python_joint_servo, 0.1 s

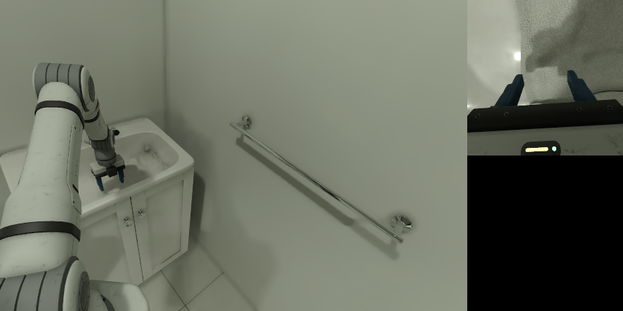R joints -17 62 86 0 32 -28, 629 178 749, 0 0 -100, 70 -71 0, 70. Torso joints 546. Camera -71 -216 1532, 78 -9 -62, 2 -99 16
arm.servo_j([-0.302, 1.087, 1.506, 0.003, 0.554, -0.480])
arm.gripper.move(0.070)
torso.move(0.546)

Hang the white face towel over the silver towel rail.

arm.servo_j([-0.303, 1.127, 1.483, 0.003, 0.537, -0.480])
